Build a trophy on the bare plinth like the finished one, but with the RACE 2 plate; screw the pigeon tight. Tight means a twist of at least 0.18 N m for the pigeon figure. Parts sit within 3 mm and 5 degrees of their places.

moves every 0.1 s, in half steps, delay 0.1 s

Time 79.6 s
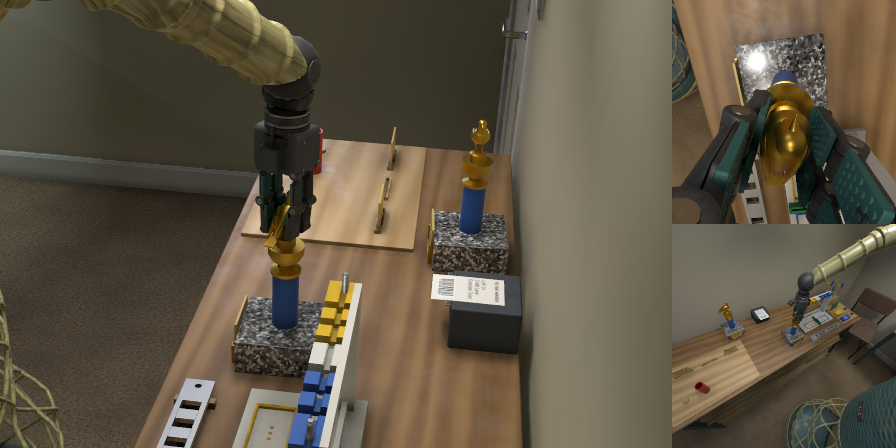C528 R489676587500600500580500440030e432558500

R500498500500602500500
R500500500500604500500
R500500500500604500500
R500500500498604499500
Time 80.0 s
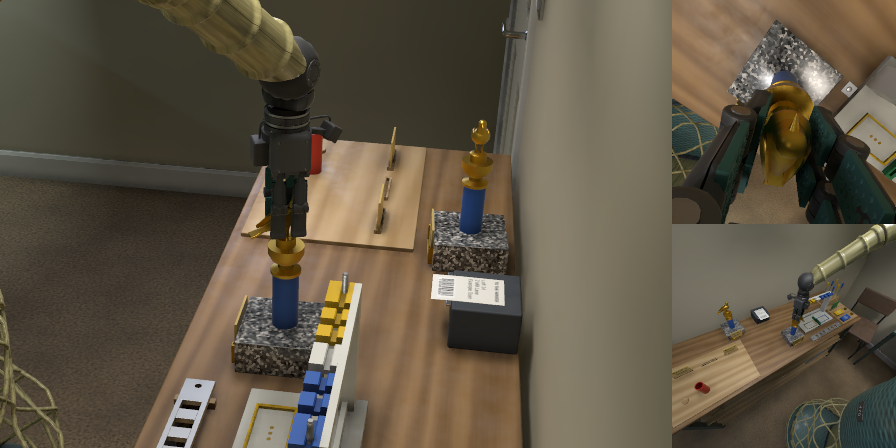C528 R488676587500600501515500401030e432551506

R500500500497608501500
R500500500497608501500
R499500497497608501500
R499500497497608501500e501444565
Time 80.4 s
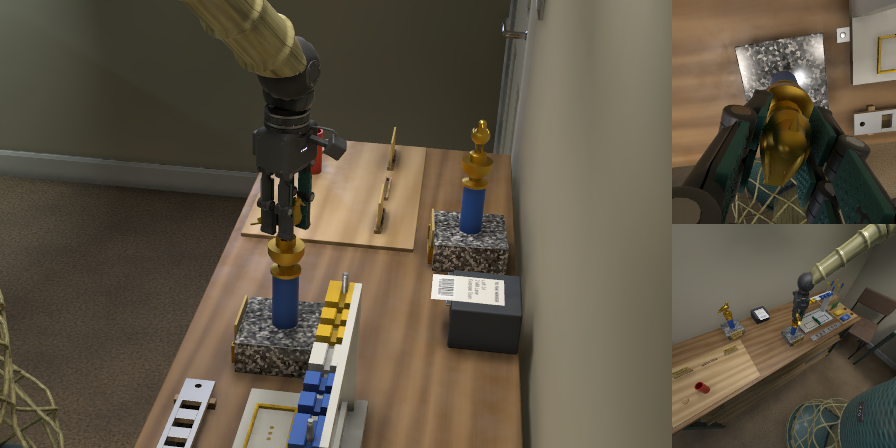C528 R489676588500600501438501421030e433542514

R499500497497608501500
R499500497497610501500
R499500497497604501500
R497500497497582501500
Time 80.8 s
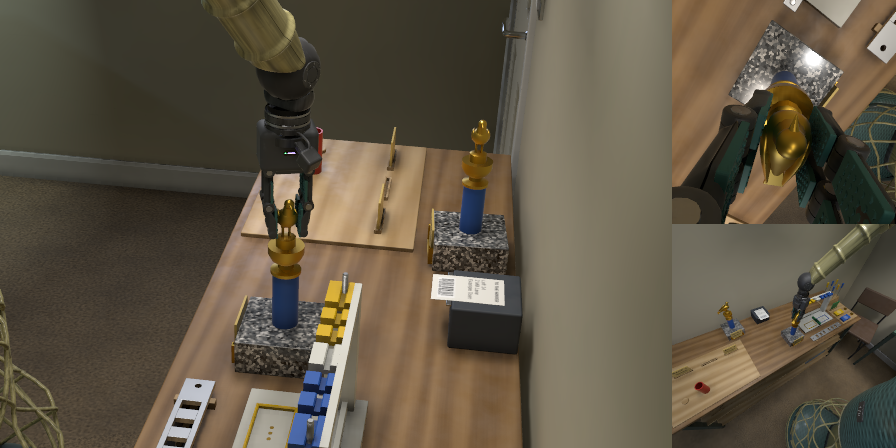C528 R489676588501600501400501491030e433530528

R497500497497560501500
R497500497499532502500
hold
hold
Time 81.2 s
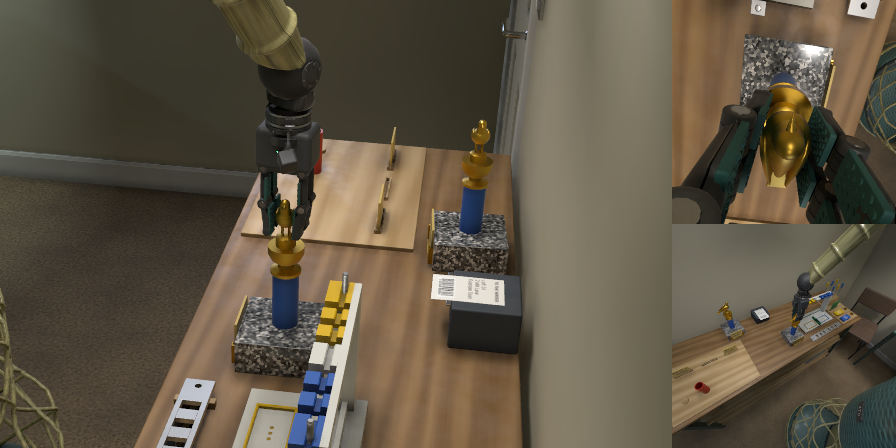C528 R489676587500600500404500526030e433524538

R496500499500504500540
hold
hold
hold
